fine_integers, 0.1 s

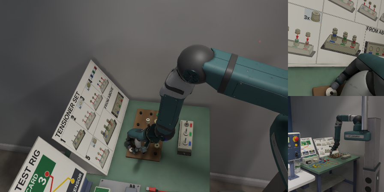R 581 -221 885, 28 20 -94, 64 -76 3, 6, tips 16 32 124, 15 62 125, 7 43 69. Camera 476 310 1824, 4 -66 -75, -100 1 -6
58131,-22067,88536,-28172,-10355,-5137,622,1558,3154,12424,1535,6211,12520,663,4342,6905

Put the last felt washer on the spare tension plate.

58168,-22119,88468,-28169,-10364,-5150,0,1560,4153,12137,1655,5354,12290,663,4342,6605
